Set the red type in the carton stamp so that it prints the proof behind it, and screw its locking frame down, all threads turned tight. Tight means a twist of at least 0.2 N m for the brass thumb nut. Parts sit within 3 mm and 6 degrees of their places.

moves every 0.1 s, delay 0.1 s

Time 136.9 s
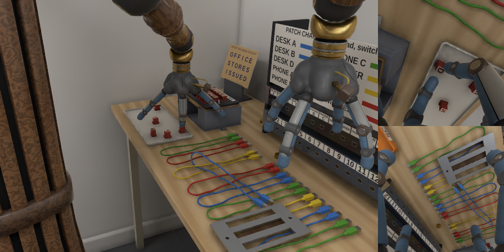C525 R565587411500600500431500573195t500390679i609500679m500609679r391500679e539470321 L494629532500600500508500400022t500521679i646500657m500480679r354500658e472514440

L499508500t500498500m500503500
L499504500t500496500m500505500
L499501500t500496500m500505500
L499500500t500496500m500506500
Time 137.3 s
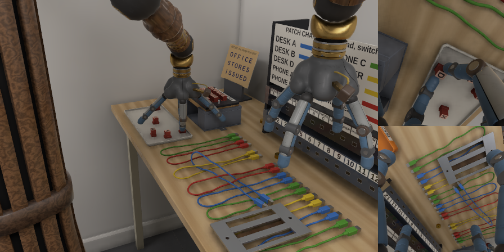C525 R565587411500600500431500573195t500390679i609500679m500609679r391500679e539471321 L494632532500600500508500400015t500518679i646500657m500483679r354500658e471516441

Lt500499500m500501499
Lt500499499i497500503m500504498r502500502
Li495500505r505500504
Lt500497499i494500505m500505498r505500504
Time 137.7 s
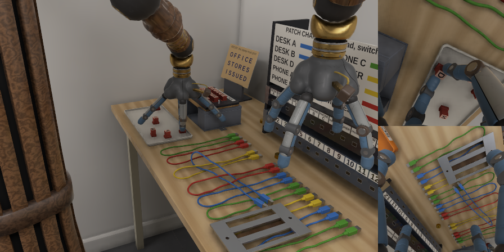C525 R565587411500600500431500573195t500390679i609500679m500609679r391500679e539471321 L494632532500600500508500400014t500518679i645500659m500484679r355500659e471516441

L498498500i496500503r504500503
L498490500r504500503
L499479501i497500502
L501462507499499500500
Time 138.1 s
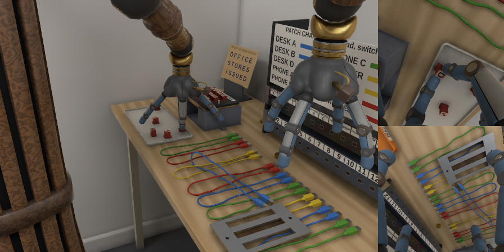C525 R565587411500600500431500573195t500390679i609500679m500609679r391500679e539471321 L493629532500600500508500400013t500517679i639500663m500485679r361500663e471515440

L503450515499498500500e516473504
L507449530500497500500e523474518
L510454544500496500500
L512464554500496500500
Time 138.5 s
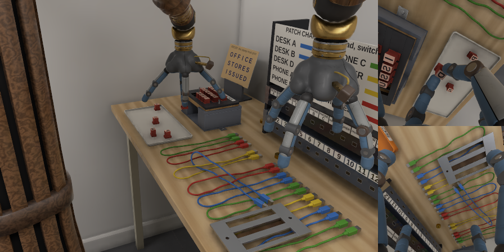C525 R565587411500600500431500573195t500390679i609500679m500609679r391500679e539471321 L497607544500600500512500401013t500517679i637500665m500485679r362500664e481504447

L514474559500496500500
L514485561500496500500
L513496558500496500500e518500556
L509511543500497500500
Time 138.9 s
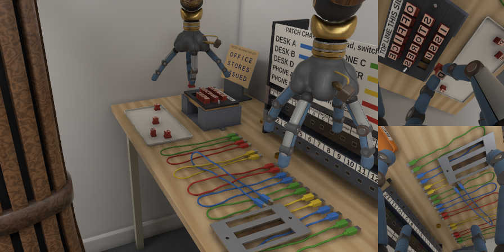C525 R565587411500600500431500573195t500390679i609500679m500609679r391500679e539470321 L503600567500600499517499401013t500517679i637500665m501485679r362500664e489503464

L506522525501498499500
L502522510
L499516501501499499500
L499508498
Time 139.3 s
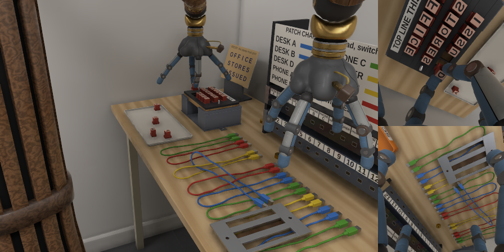C525 R565587411500600500431500573195t500390679i609500679m500609679r391500679e539470321 L505608577499600499520499402013t500517679i637500665m501485679r363500664e491507478

hold
hold
L498500500
hold
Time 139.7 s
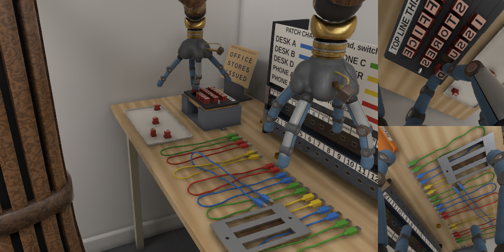C525 R565587411500600500431500573195t500390679i609500679m500609679r391500679e539470321 L505609576500600500521500402013t500517679i637500665m501485679r363500664e490508478

hold
L498500500499496499500
L497501501497493499500
L497504501m499504498r501500501
L499506500499498500500
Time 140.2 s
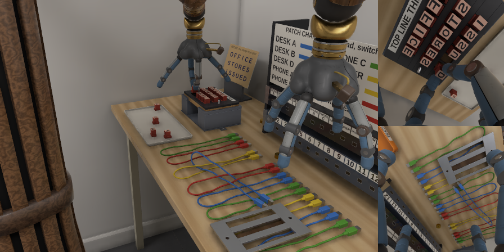C525 R565587411500600500431500573195t500390679i609500679m500609679r391500679e539470321 L505609576501600498526498403013t500517679i637500665m501485679r363500664e491507480

L499507500
L498506500
L498503500
hold
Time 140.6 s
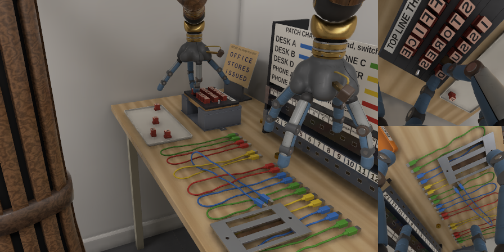C525 R565587411500600500431500573195t500390679i609500679m500609679r391500679e539470321 L505613576501600497527497404013t500517679i637500665m500485679r363500665e490509481

hold
Lm499503499
Lt500499500m500501500
Lt500501500m500499500
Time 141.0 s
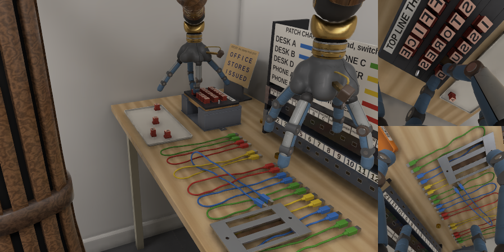C525 R565587411500600500431500573195t500390679i609500679m500609679r391500679e539470321 L505613576501600497527497404013t500517679i637500665m500484679r363500665e490509481

Lt500502500
Lt500502499m500498499
Lt500503500m500497500
Li502500499m500495500r498500498
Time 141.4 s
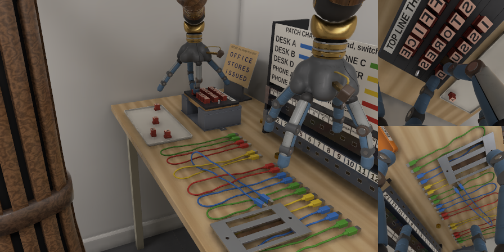C525 R565587411500600500431500573195t500390679i609500679m500609679r391500679e539470321 L505613576501600497527497404017t500519679i637500665m500483679r363500665e490509481

Lt500501500i505500496m500497500r494500496
Li506500495r493500494
Li506500495r494500495
L499498500r496500497
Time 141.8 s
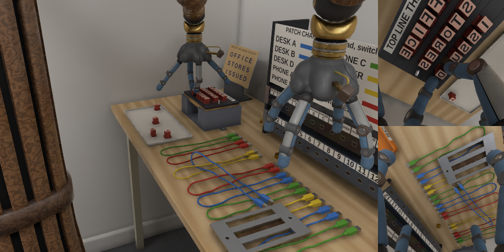C525 R565587411500600500431500573195t500390679i609500679m500609679r391500679e539470321 L505613576501600497527497404022t500521679i641500661m500479679r359500661e490509481

L499491500502500500500r497500498e502494495
L496484497503500500500i501500499
L486482482
L475485467
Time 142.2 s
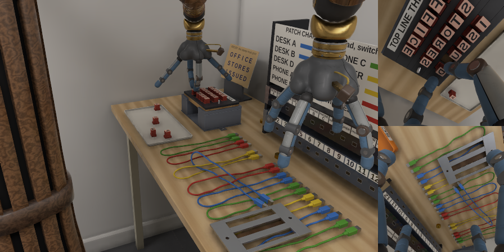C525 R565587411500600500431500573195t500390679i609500679m500609679r391500679e539470321 L505609576501600499527499404022t500521679i645500658m500479679r354500658e491507478

L468493458r499500499e489496456
L465502454500499501500e486497455
L465508454e483500456
L465511454e481501457
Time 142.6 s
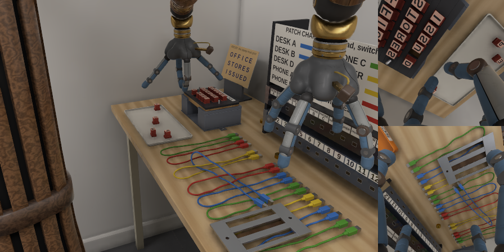C525 R565587411500600500431500573195t500390679i609500679m500609679r391500679e539470321 L493606559501600500528500404022t500521679i646500658m500479679r355500659e486505460

L466514455e479501459
L466516455499499501500
L467520457
L470523461500499500500
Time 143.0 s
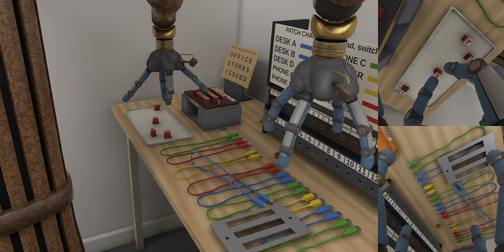C525 R565587411500600500431500573195t500390679i609500679m500609679r391500679e539470321 L476613537500600500529500404022t500521679i646500658m500479679r355500659e474506438

L477525471500499500500
L485525482
L493521492
L498514498
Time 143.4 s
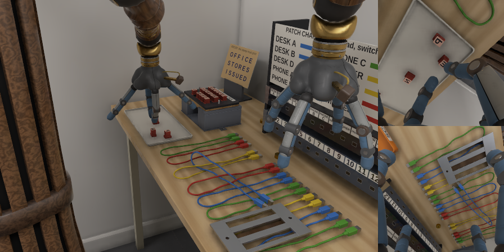C525 R565587411500600500431500573195t500390679i609500679m500609679r391500679e539470321 L468623526501600501530501405022t500521679i646500658m500479679r355500659e468509432

L499506500
hold
hold
hold
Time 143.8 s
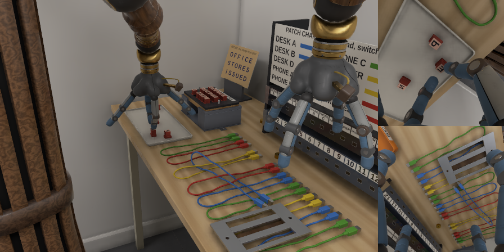C525 R565587411500600500431500573195t500390679i609500679m500609679r391500679e539470321 L468627525500600500530500405022t500521679i646500658m500479679r355500659e467511432

hold
L499507500500499500500
L500513500
L500512500
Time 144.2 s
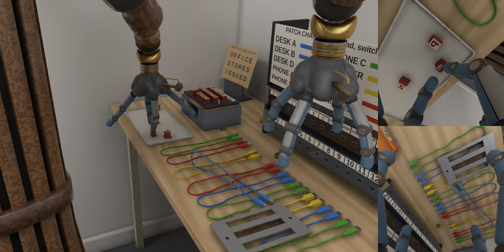C525 R565587411500600500431500573195t500390679i609500679m500609679r391500679e539470321 L468629525500600500531500405022t500521679i646500658m500479679r355500659e467512433

L499508500t500497500m500504500
Lt500495500m500506500
L498501500t500495500
Lm500506499
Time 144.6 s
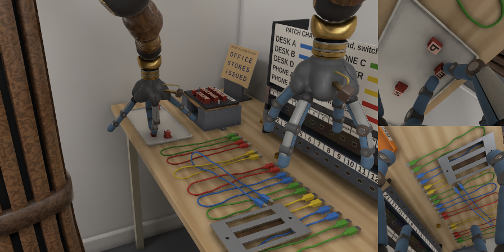C525 R565587411500600500431500573195t500390679i609500679m500609679r391500679e539470321 L468632525500600500531500405016t500518679i646500657m500482680r355500659e467513433

L499500500t500498498i498500502m500504497r500500499
Li495500504r502500501
Li493500505r502500501
Li494500505r499500499
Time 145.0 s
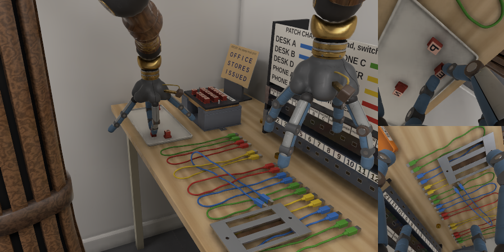C525 R565587411500600500431500573195t500390679i609500679m500609679r391500679e539470321 L468632525500600500531500405015t500518679i644500659m500483679r359500662e467513433

L498498500
L498491500
L500481502500498500500i498500501m500503499r497500497
L507469508499493500500
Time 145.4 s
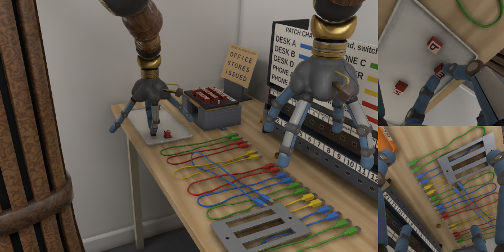C525 R565587411500600500431500573195t500390679i609500679m500609679r391500679e539470321 L468630525500600500531500405015t500518679i638500664m500483679r362500665e467513433

L514460518499485500500
L523462529500472500500
L530468538500461501500
L534474542500456501500
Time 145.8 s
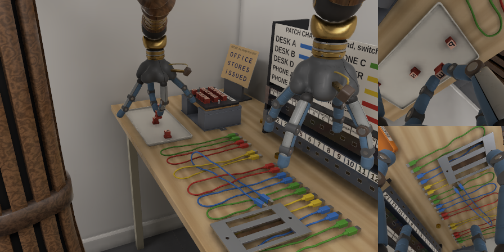C525 R565587411500600500431500573195t500390679i609500679m500609679r391500679e539471321 L474615532500600500553500415015t500518679i637500665m500483679r365500667e478500439

L535478544500455500500
L535482542501456500500
L534484541501458500500
L532488539501460499500e516475545
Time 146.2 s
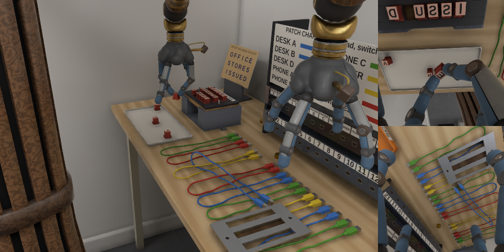C525 R565587411500600500431500573195t500390679i609500679m500609679r391500679e539470321 L490606551499600499594500467015t500517679i637500664m500483679r365500667e492484462

L531492538501460499500e513479546
L527499533500465500500e508492538
L519509524500472500500
L510516513501482499500
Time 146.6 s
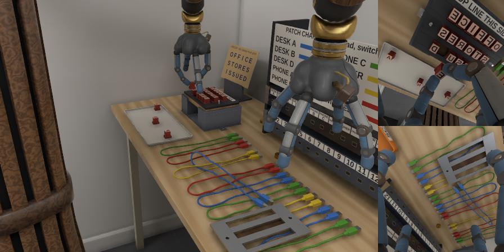C525 R565587411500600500431500573195t500390679i609500679m500609679r391500679e539470321 L505603569499600499596501530015t500518679i637500664m500483679r365500667e498477484

L503515504501492499500
L499509500
hold
hold
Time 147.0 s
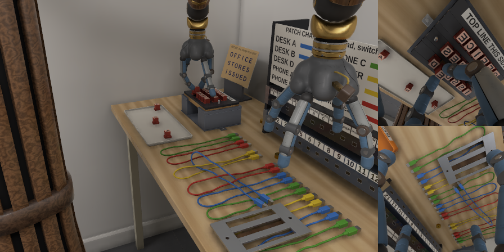C525 R565587411500600500431500573195t500390679i609500679m500609679r391500679e538470321 L507609571500600500591501541015t500518679i637500664m500483679r365500667e498480486

L499500500
hold
hold
hold
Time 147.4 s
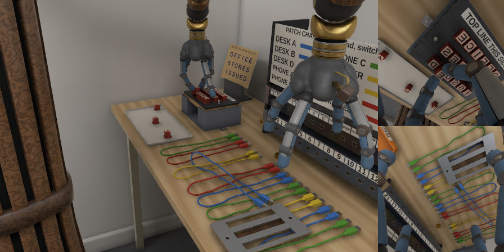C525 R565587411500600500431500573195t500390679i609500679m500609679r391500679e539470321 L507609571500600500591500541015t500518679i637500664m500483679r365500667e498480485

L498500499
L499501499
L499504500
L499506501
L498505500
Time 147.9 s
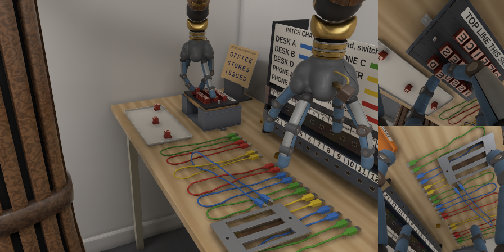C525 R565587411500600500431500573195t500390679i609500679m500609679r391500679e539470321 L507610571500600500591500541015t500518679i637500664m500483679r365500667e498481485

L499503500
hold
L498500500
hold
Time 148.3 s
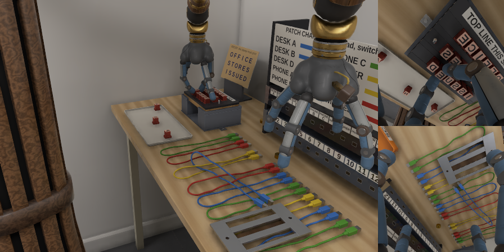C525 R565587411500600500431500573195t500390679i609500679m500609679r391500679e539470321 L507612571500600500591500541015t500517678i637500664m500483679r365500667e498483486

hold
hold
Ri506500498r494500498
Ri516500493r484500493
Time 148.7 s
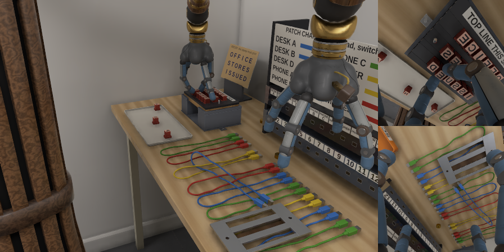C525 R565587411500600500431500573195t500390679i609500679m500609679r391500679e539470321 L507612571500600500591500541015t500517678i637500664m500483679r365500667e498483486

Ri523500488r477500488
Ri528500483r472500483
Ri519500487r481500487
Ri512500490r488500490
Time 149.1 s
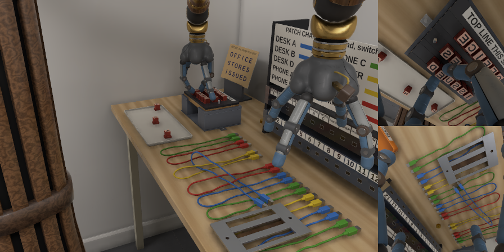C525 R565587411500600500431500573195t500390679i639500664m500609679r361500664e539470321 L507612571500600500591500541015t500517678i637500664m500483679r365500667e498482486

hold
Ri503500497r497500497
R498499500t500503500i505500495m500497500r495500495 Lt500499500r495500496
R494500499500501500500t500508500i506500495m500492500r494500495 Lm500501500r498500499
